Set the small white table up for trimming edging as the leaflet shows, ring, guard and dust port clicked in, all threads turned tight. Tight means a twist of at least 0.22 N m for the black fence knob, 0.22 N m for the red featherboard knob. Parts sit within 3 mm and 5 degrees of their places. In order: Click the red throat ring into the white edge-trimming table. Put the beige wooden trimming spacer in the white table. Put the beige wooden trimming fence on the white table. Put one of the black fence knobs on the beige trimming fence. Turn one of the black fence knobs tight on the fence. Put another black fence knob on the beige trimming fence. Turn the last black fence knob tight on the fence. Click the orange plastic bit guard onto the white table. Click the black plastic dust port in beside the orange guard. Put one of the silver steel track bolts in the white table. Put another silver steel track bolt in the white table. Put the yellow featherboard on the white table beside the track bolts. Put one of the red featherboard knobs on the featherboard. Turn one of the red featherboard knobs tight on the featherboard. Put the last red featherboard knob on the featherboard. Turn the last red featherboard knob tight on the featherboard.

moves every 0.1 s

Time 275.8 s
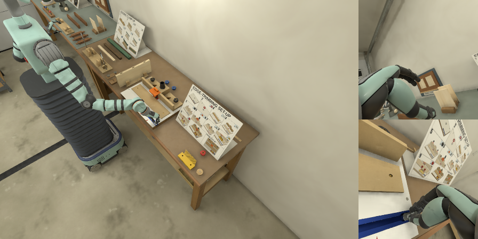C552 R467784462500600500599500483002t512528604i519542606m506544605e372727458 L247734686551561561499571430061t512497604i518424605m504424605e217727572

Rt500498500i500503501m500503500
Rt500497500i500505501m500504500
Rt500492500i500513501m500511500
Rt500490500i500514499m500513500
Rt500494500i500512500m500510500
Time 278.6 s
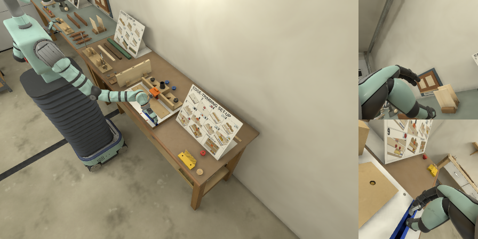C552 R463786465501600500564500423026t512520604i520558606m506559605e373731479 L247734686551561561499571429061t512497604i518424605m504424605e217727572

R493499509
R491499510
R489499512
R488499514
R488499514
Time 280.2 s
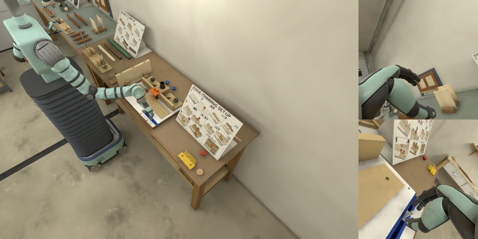C552 R456781474501600500564500423026t512520604i520558606m506559605e366735485 L247734686551561561499571429061t512497604i518424605m504424605e217727572

R501473499
R501483500
hold
R500499499
hold
hold
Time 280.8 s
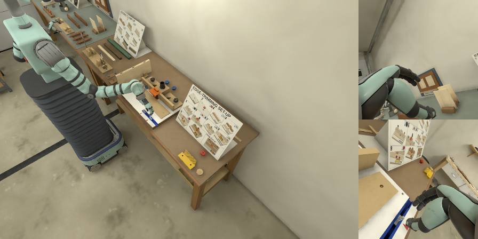C552 R456772474501600500564500423026t512520604i520558606m506559605e366734487 L247734686551561561499571429061t512497604i518424605m504424605e217727572

hold
Rt500499500i500502500
Rt500493501i500509501m500505501
Rt500482501i499520501m499515502
Rt500474500i498523500m498524501
Rt501476498i498521497m498525499
hold
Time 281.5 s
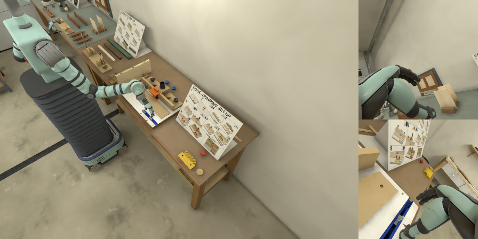C552 R456772474501600500564500423074t512496605i518584606m504581607e366734487 L246734686551561561499571429061t512497604i518424605m504424605e217727572

hold
Rt500498499
hold
R500495500500499499500m500501500
R500489500500497496500
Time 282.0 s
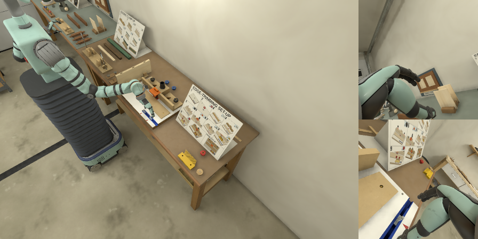C552 R456771474501600500565499424081t513490603i518585605m504589605e366735487 L247734686551561561499571429061t512497604i518424605m504424605e217727572

R499482500499494493500e489505489
R499475500498492491500e487505479
R497473499498490489500e485504472
R495473500498489488500e482503467
R490476502498490487500e478503467
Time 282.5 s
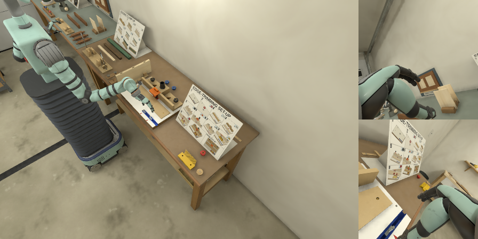C552 R455759474519598498574484435081t513490603i518585605m504590605e358737475 L246734686551561561499571429061t512497604i518424605m504424605e217727572

R486480503497490486500
R481484504496491486500
R477487505496491486500
R475490505496491486500
R475491505495492486500e465494474
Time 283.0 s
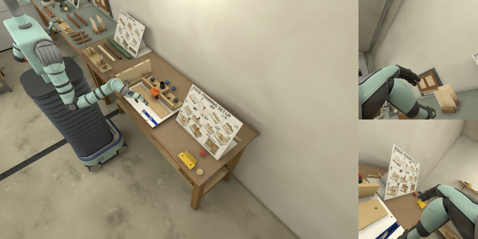C552 R445750476545589496577459451081t513490603i518586605m504590605e340737462 L246734686551561561499571429061t512497604i518424605m504424605e217727572

R475491505495492486500e467491473
R475492505495492486500e469488474
R476492505495492486500e471488476
R478492504496492487500
R482494504496493489500
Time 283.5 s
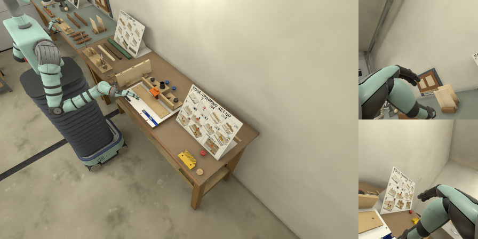C552 R432745479567575496569436467081t513490603i518586605m504590605e324732449 L246734686551561561499571430061t512497604i518424605m504424605e217727572

R486495503497494491500
R492497502498496494500
R497499501
hold
hold
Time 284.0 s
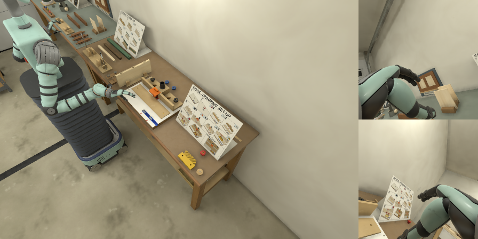C552 R428744480573568497565429473081t513490603i518586605m504590605e318729447 L246734686551561561499571430061t512497604i518424605m504424605e217727572

hold
hold
R502499501
hold
R502500500
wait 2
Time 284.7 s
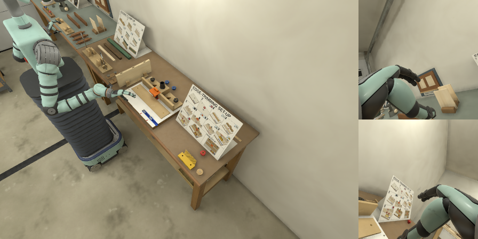C552 R428744480573568497565429473081t513490603i518587605m504590605e318730447 L246734686551561561499571430061t512497604i518424605m504424605e217727572

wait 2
B500499500
B499494500
B497486500
B496477500
B495469500
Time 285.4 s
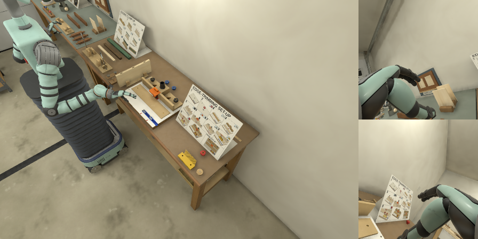C552 R430743476573568497565429473081t513490603i518587605m504590605e321730442 L248735682551561560499571429061t512497604i518424605m504424605e219727566

B493461500
B492455500
B491449501
B490443501
B489439500
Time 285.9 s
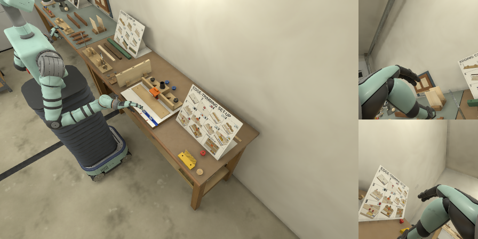C552 R444743453573568497565429473081t513490603i518587605m504590605e335730419 L262734658551561561499571429061t512497604i518424605m504424605e232727543

B489436500
B489433501
B488431501
B488432500
B488433500
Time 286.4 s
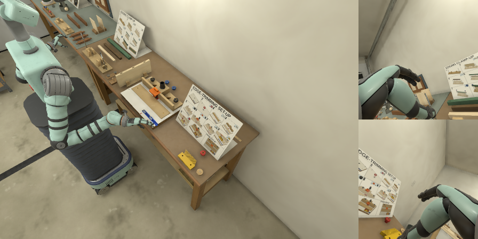C552 R463744420573568498565429473081t513490603i518588605m504590605e353730387 L281734625551561561499571430061t512497604i518424605m504424605e251727511

B488434501
B489438501
B490442500
B491447500
B492453500
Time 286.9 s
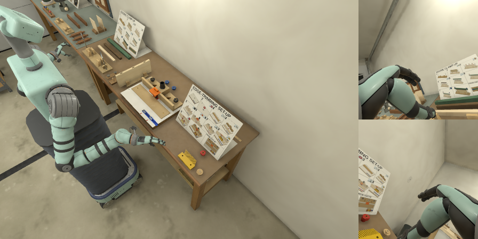C552 R480744391573568498565429473081t513490603i518588605m504590605e370730358 L297733595551561561499571430061t512497604i518424605m504424605e268727482

B493459500
B494467500
B495475500
B497483500
B499491500
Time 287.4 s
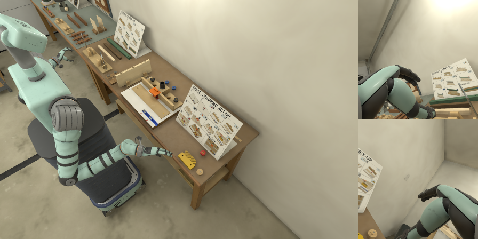C552 R488744376573568498565429473081t513490603i518588605m504590605e378730343 L306733581551561561499571430061t512497604i518424605m504424605e276727467

hold
hold
hold
hold
hold
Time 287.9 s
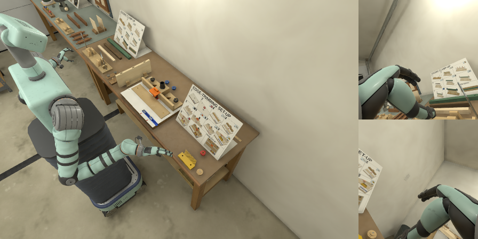C552 R488744376573568498565429474081t513490603i518588605m504590605e379730343 L306734581551561561499571429061t512497604i518424605m504424605e277727467

hold
hold
hold
hold
hold
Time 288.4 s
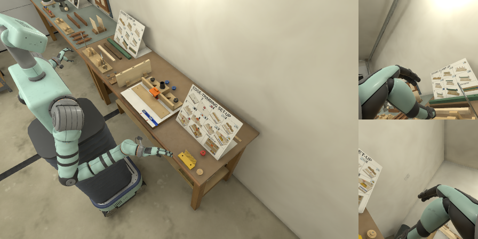C552 R488744376573568498565429473081t513490603i518588605m504590605e379730343 L306734581551561561499571429061t512497604i518424605m504424605e277727467

hold
hold
hold
hold
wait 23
R507499504499498503500
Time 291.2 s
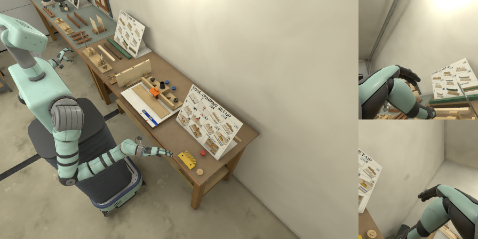C552 R489744376573568498566429474081t513490603i518588605m504590605e379730343 L306734581551561561499571430061t512497604i518424605m504424605e277727467

R514499508497496505500
R521498511496494508500
R526498513495492510500
R529498516494491512500e547495487
R530498517494490513500e551492489
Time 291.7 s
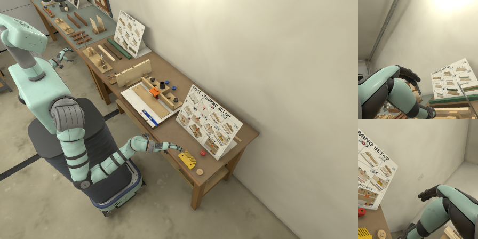C552 R499744382562579500578439487081t513490603i518588605m504590605e397729338 L306734581551561561499571430061t512497604i518424605m504424605e277727467

R530498518494490513500e551490493
R530498518494490512500e551488497
R530498518494490512500e550485499
R529499517494490513500
R525504514495489513500
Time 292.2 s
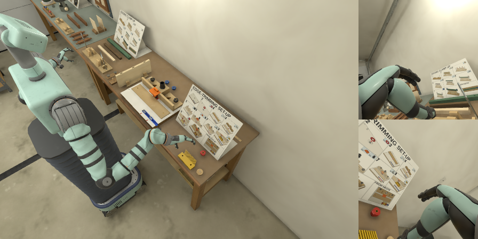C552 R517745392539592500591461512081t513490603i518588605m504590605e424722337 L306734581551561561499571430061t512497604i518424605m504424605e277727467

R520511511496489512500
R514519508496488511500
R508527505497487510500
R504533502498486510500
R501536500499486510500
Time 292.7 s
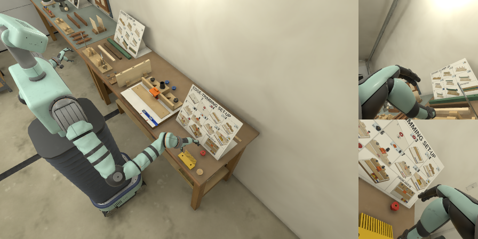C552 R522759395520598500591481536081t513490603i518588605m504590605e438714336 L306734581551561561499571430061t512497604i518424605m504424605e277727467

R501537500499486510500
R501538500498487510500
R501535500499488509500
R500531500499488508500
R500525499499490506500
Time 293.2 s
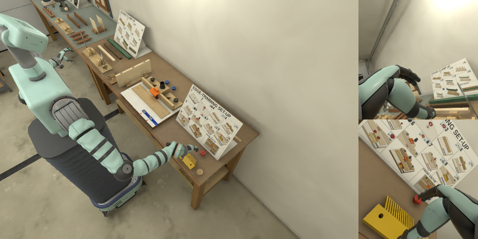C552 R522779395503600500582497557081t513490603i518588605m504590605e447708340 L306734581551561561499571429061t512497604i518424605m504424605e277727467

R500518500499493505500
R500509500
hold
hold
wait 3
R499499501
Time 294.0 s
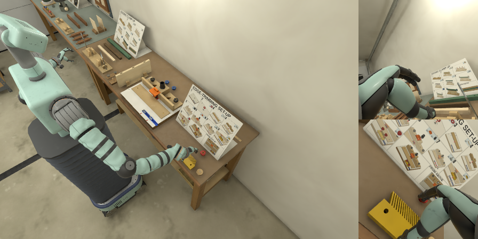C552 R522783395500600500579500561081t513490603i518588605m504590605e449708343 L306734581551561561499571430061t512497604i518424605m504424605e277727467

R499498501
R499498500
hold
hold
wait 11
R500500500
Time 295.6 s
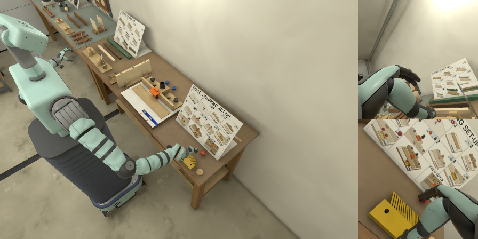C552 R522783395500600500579500561081t513490603i518588605m504590605e449708343 L306734581551561561499571430061t512497604i518424605m504424605e277727467

R499506499500499500500
R498513498
R498517498500499500500
R499518499
R500514500
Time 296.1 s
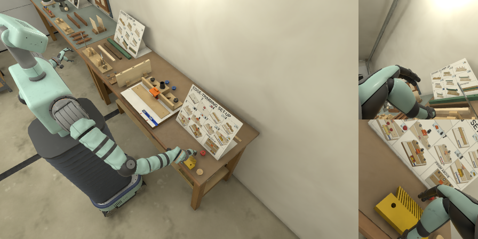C552 R521790394500600500578500562081t513490603i518588605m504590605e449711347 L306734581551561561499571430061t512497604i518424605m504424605e277727467

R499509500
R500504500
R500500500
hold
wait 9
Rt500503501i500499500m500499500
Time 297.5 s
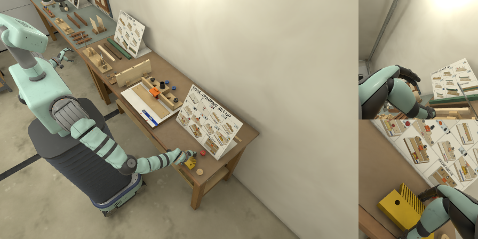C552 R521793394500600500578500562081t513490603i518588605m504590605e449712349 L306734581551561561499571429061t512497604i518424605m504424605e277727467

Rt500510502i500495501m500495500
hold
Rm500495500
Rt500504500i500503499m500495500
Rt500503500i500507498m500495500
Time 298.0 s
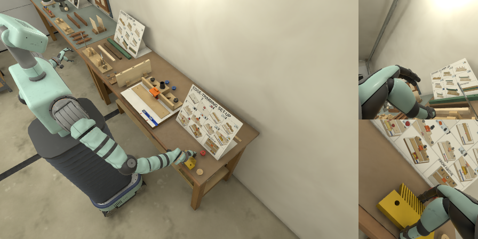C552 R521793394500600500578500562070t513499605i517580607m504582605e449712349 L306734581551561561499571429061t512497604i518424605m504424605e277727467

Rt500498500m500495500
Rm500495500
Rm500495500
Rm500495500
Rt500499500m500495500
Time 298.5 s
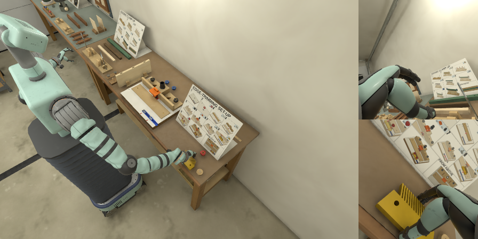C552 R521793394500600500578500562071t513497605i517585606m504576605e449712349 L306734581551561561499571429061t512497604i518424605m504424605e277727467

Rt500502500i500501500m500499500
Rt500516502i500492502m500496500
Rt501530500i500483503m500492499
Rt501536497i499478502m500488498
Rt501532497m500484498
hold
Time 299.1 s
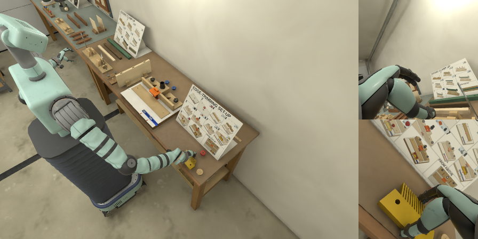C552 R521793394500600500578500562062t513503606i517578607m503577605e449712349 L306734581551561561499571429061t512497604i518424605m504424605e277727467

hold
R500494500
R500488500
R500483500
R499479502
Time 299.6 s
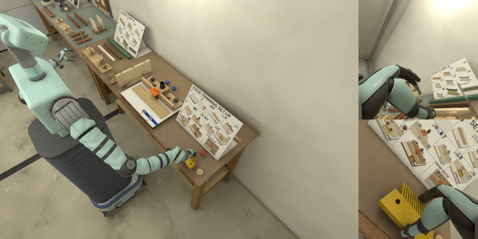C552 R521788394500600500578500562062t514503606i517578607m503577606e449711346 L306734581551561561499571430061t512497604i518424605m504424605e277727467

R497476505500499500500
R497474510
R496475514500499500500t499531496i500485501
R494477516500498501500
R495481515
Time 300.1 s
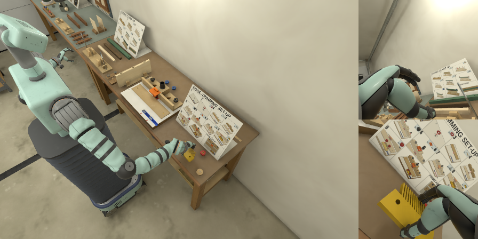C552 R519775401500600500577500564062t513503605i517578607m503577606e450706341 L306734581551561561499571430061t512497604i518424605m504424605e277727467

R496485513
R498491507
R499496502
hold
hold
hold
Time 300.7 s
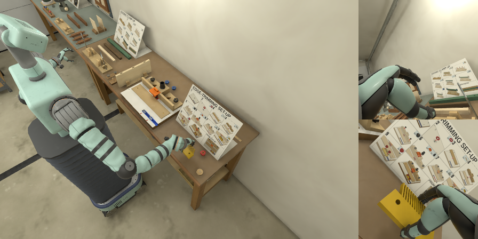C552 R518773403499600500577501564062t512503605i517578607m503577606e450705341 L306734581551561561499571430061t512497604i518424605m504424605e277727467

B500505500
B500513500
B501523500
B501532499
B501540499
